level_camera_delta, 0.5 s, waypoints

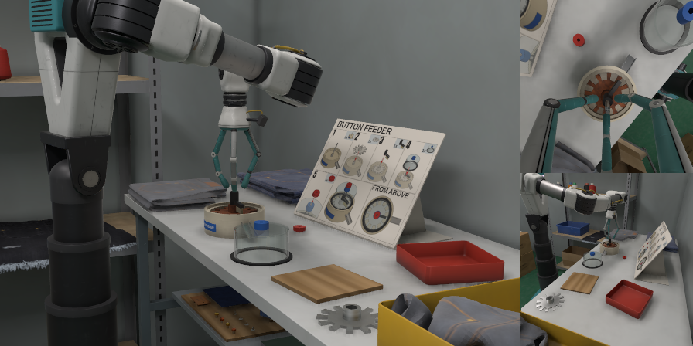R -63 347 1788, 0 100 -1, -88 -1 -48, 36, tips 0 -25 199, 21 12 200, -21 12 199. Base. Camera 467, 0 17 98, 100 0 0

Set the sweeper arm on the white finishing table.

R500528500501500500487t500508500i493496500m506497500 B500500500
